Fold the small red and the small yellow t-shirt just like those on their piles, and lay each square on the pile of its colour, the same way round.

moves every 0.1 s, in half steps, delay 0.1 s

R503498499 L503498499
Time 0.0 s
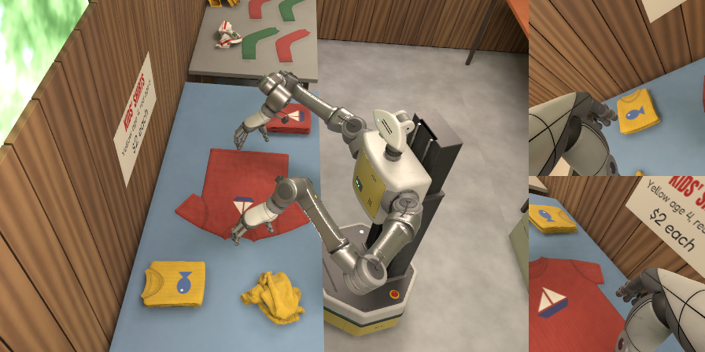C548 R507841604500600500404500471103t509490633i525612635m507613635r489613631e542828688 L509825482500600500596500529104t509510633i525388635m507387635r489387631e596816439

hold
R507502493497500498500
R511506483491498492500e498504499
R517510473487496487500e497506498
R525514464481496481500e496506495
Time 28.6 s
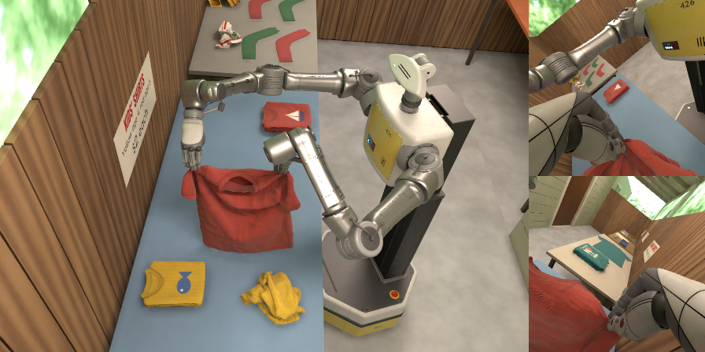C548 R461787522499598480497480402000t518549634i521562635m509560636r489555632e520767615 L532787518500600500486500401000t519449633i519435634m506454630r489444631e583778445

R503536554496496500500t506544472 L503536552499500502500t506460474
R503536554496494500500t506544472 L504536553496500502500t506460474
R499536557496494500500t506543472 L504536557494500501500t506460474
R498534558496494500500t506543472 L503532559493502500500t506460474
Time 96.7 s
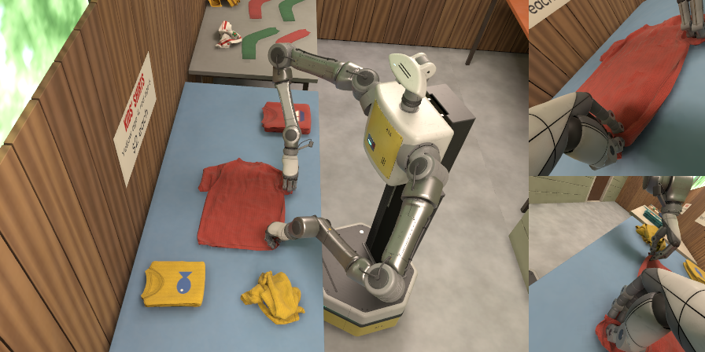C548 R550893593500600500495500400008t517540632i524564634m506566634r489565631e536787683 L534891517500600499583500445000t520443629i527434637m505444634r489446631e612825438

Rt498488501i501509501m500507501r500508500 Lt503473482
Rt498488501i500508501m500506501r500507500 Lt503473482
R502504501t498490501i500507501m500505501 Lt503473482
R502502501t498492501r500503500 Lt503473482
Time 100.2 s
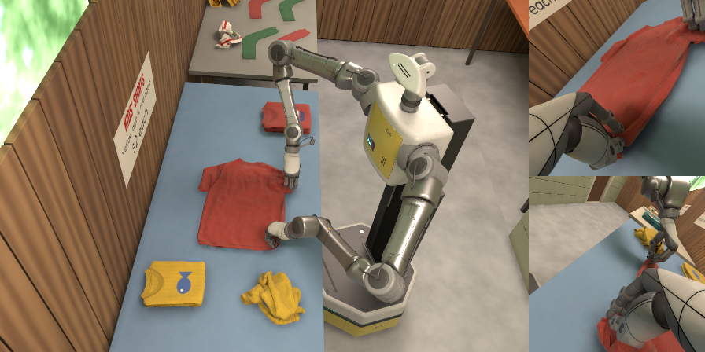C548 R551888592500600500495500400000t519554629i526564636m507559634r489557631e536783682 L534890517500600499583500445000t520443629i527434637m505444634r489446631e612824437

R500458496502500501500t503530481 L499490497t503473482
R496460495t504530481 L498490499500498500500t503473482
R492460495t504530481 L497490501t503473482
R486460496500502500500t504530480i493472486 L497490501500498500500t503473482
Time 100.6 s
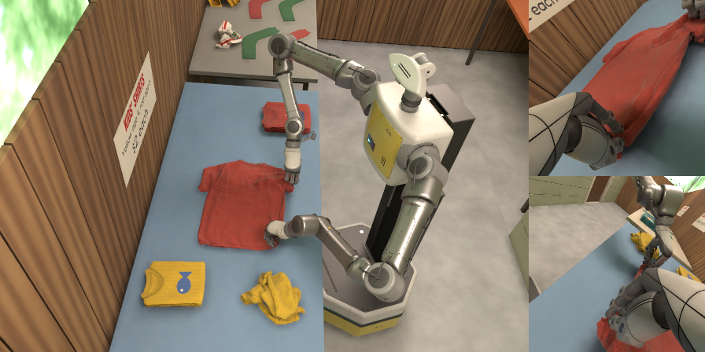C548 R551878591500600500495500400000t519554630i528564636m507559635r489556632e536773681 L533888516500600499584500446000t520443629i527434637m505444634r489446631e611823437

R481462497t504530480 L497490501500498500500t503473482
R479464499500502500500t504530480i493471486 L494490501500498500500t503473482
R477468499500504500500t504530480 L493490500500496500500t503473482
R472470499500504500500t504530480 L493490500t503473482
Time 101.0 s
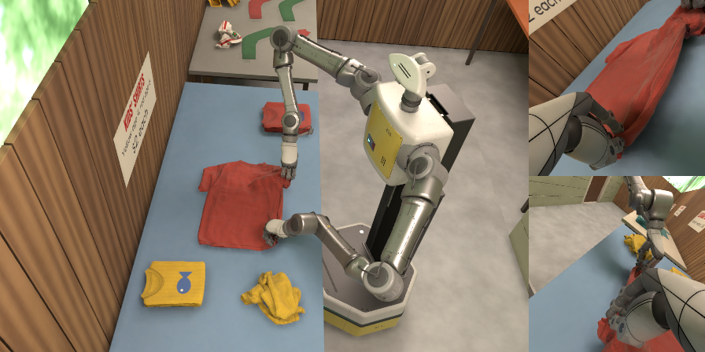C548 R546871591500600500492500400000t519554630i527564636m507559635r489556632e537765682 L531886516500600499585500447000t520443629i527434637m505444634r489446631e610822437

R469472500500504500500t504530480 L490488501500496500500t503473482
R467476500t504530480 L486488500t503473482
R467480500502504501500t504530480 L486490500500496500500t503473482
R464482501t504530480 L483492501t503473482
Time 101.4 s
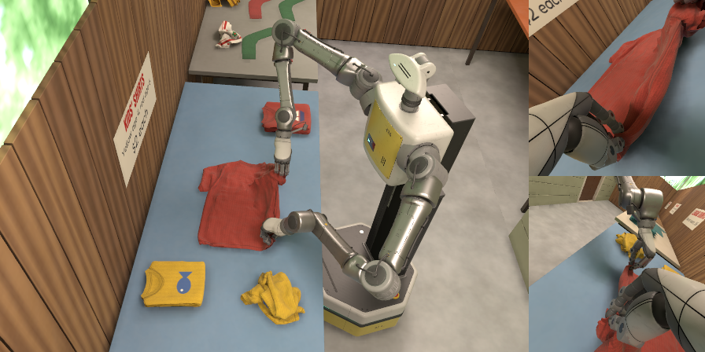C548 R538866591500600500490500401000t519554630i527564636m507559635r489556632e538758681 L528884517501600500586499450000t520443629i527434637m505444634r489446631e608821438

R464484501499504502500t504530480 L483492501499496502500t503473482m501510494
R464488501499504502500t504530480 L483492501499496502500t503473482
R470490502500504500500t504530480 L485492502t503472482
R476492501t504530480 L488494500500498500500t503472482
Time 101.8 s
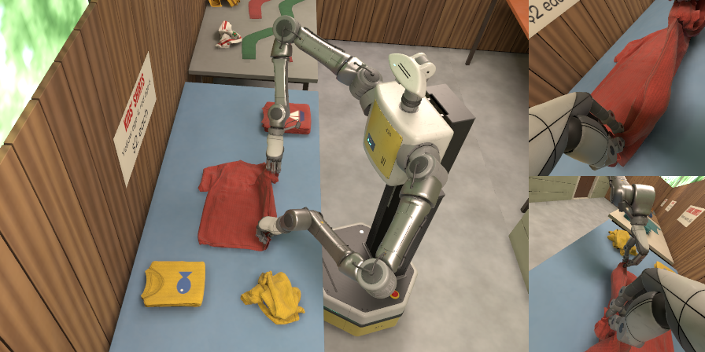C548 R531863591500600500487500401000t519554630i527564636m507559635r489556632e539756681 L524883517500600499587499451000t520443629i527434637m505444634r489446631e606821439

R483496501t504530480 L493496500t503473482m500511494
R490498501t504530480r500499500 L497498501t503473482
Rt504530480 L500498500t503473482
Rt504530480 Lt503473482
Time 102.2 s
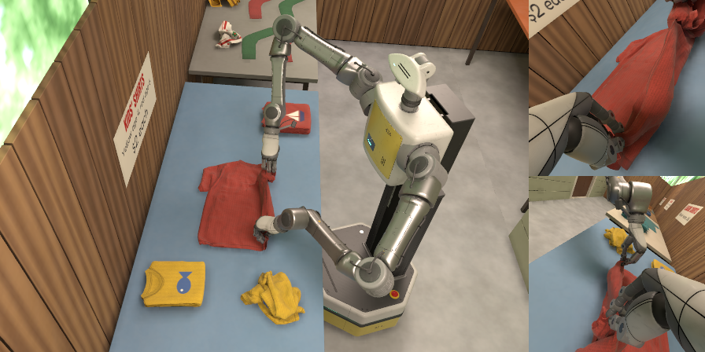C548 R527863591500600500487500401000t519554630i527564636m507559635r489555632e539754680 L522882517500600499588499452000t520443629i527434637m505444634r489446631e604821440

R503498499t504530480 Lt503473482
Rt504530480 L503498499500498500500t503473482
Rt504530480 Lt503473482
Rt504530480 Lt503473482
Rt504530480 Lt503473482
Rt504530480 Lt503473482
Rt504530480 Lt503473482
R497500501500502500500t504530481 L500498500t503473482
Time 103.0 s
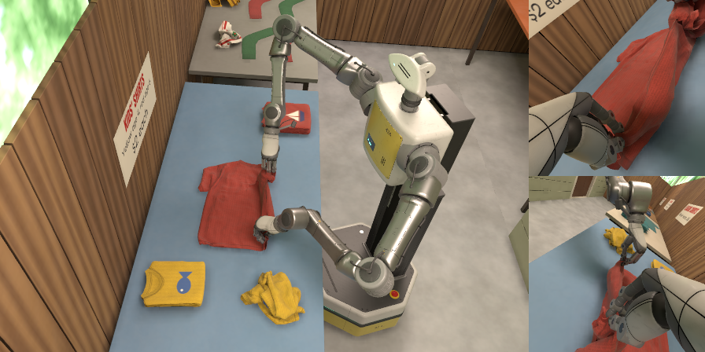C548 R527863591500600500487500401000t519554630i527564636m507559635r489555632e539754680 L522882517500600499588499453000t520443629i527434637m505444634r489446631e604821440

R491502499500504500500t504530481 L496500500t503473482
R484502499500506500500t504530480 L490500501t503473482
R478504500500506500500t504530480m498486493 L487500501500498500500t503473482
R473508502499508502500t504530480 L485500502500496500500t503473482
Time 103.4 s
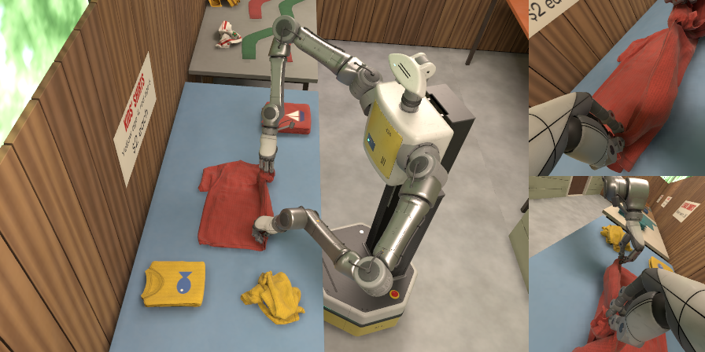C548 R523864591500600500483500401000t519554630i527564636m507559635r489555632e538755680 L520882517501600499588499453000t520443629i527434637m505444634r489446631e603821441

R467512503499510502500t504530480 L483500501t503473482
R466514502500510500500t504530481m501488494 L481500500499496502500t503473482
R467514500500510500500t504530481 L481502500t503473482
R467516500502510501500t504530481 L483504501502496501500t503473482
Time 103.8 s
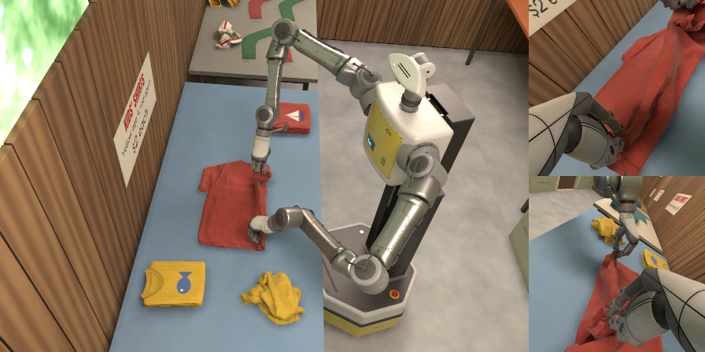C548 R516867591500600500477500403000t519554630i527564636m506557634r489554632e537758679 L516883517500600499590499455000t520443629i527434637m505444634r489446631e601822443

R468518501501510503500t504531481 L483502501t503473482
R471522501499512502500t504531481 L486502500500498500500t503473482
R471522501499512502500t504531481 L486504500499498502500t503473482
R471524501500512500500t504531480r500499500 L487506501499496502500t503473482
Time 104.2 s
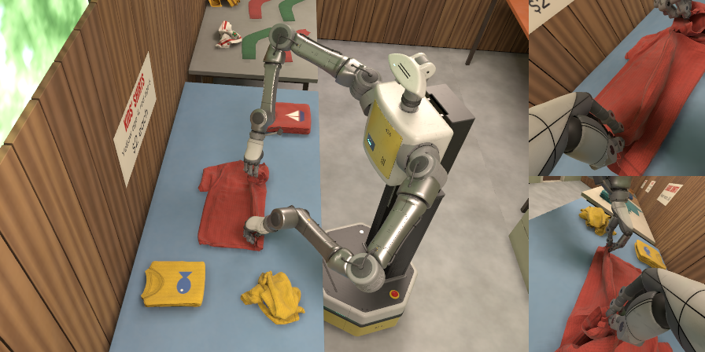C548 R508872591500600500468500405000t520555630i527565637m507558635r489554632e535764678 L512884518500600500590500457000t520443629i527434637m505444634r489446631e598823445

R474526500500510500500t504531479i493469485m499487493 L487506501t503473482
R477526499501510503500t504531479 L488508500500498500500t503473482
R477528502501510503500t504531479 L488508500500498500500t503473482
R478528500499510502500t504531479 L490508501t503473482
